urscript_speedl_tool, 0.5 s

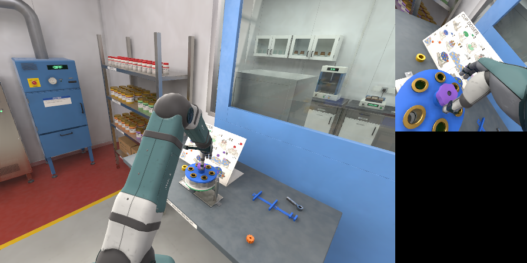R 69 553 860, 4 99 10, 32 -10 94, 85, tips 18 -7 123, 21 93 125, 4 93 126. Base. Camera 729, 2 40 92, 100 -5 0

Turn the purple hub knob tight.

speedl(in_tool([0.017, -0.006, 0.003, 0.00, 0.00, -0.02]), a=5)
rq_move(77)
set_thumb([-0.007, 0.015, 0.000])
set_index([0.000, 0.000, 0.000])
set_middle([0.000, 0.000, 0.000])
set_base([0.000, 0.000, 0.000])
